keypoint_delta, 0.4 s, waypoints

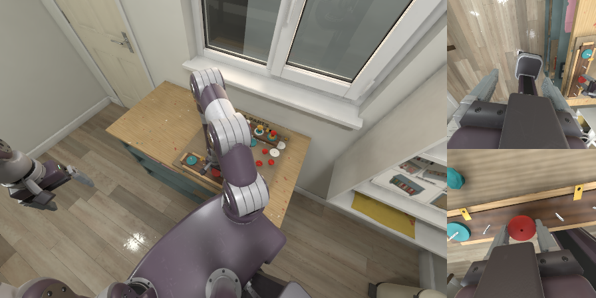R -33 801 376, 0 100 0, 87 0 -49, 57. L -451 490 157, 0 100 0, 74 0 68, 94. Base. Head -43 57. Camera 885, 0 84 54, 100 0 0

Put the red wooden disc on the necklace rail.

R501503499506500497493500505 L500500500500500500500500500 B500500500
